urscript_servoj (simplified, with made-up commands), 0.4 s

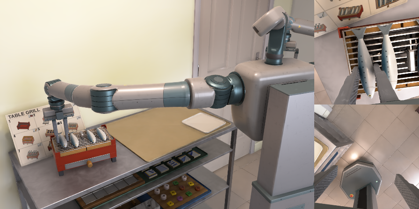R joints 120 67 -90 132 -63 102 -72, 394 -329 370, 0 0 -100, -64 -77 0, 128. L joints 105 85 -114 59 -85 83 -19, 431 840 153, 0 0 -100, 11 -99 0, 32. Torso joints 788. Base. Camera -904 812 873, 87 -29 -40, -32 -95 -1
right: servoj([2.1010, 1.1689, -1.5776, 2.3012, -1.0909, 1.7852, -1.2621])
right: rq_move(0)
left: servoj([1.8341, 1.4776, -1.9818, 1.0383, -1.4749, 1.4511, -0.3390])
left: rq_move(192)
set_torso([0.788])
set_base([0.000, 0.000, 0.0000])

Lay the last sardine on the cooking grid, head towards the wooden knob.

left: servoj([1.8168, 1.4744, -1.9867, 1.0367, -1.4629, 1.4331, -0.3621])
left: rq_move(195)
set_base([0.000, 0.000, -0.0005])
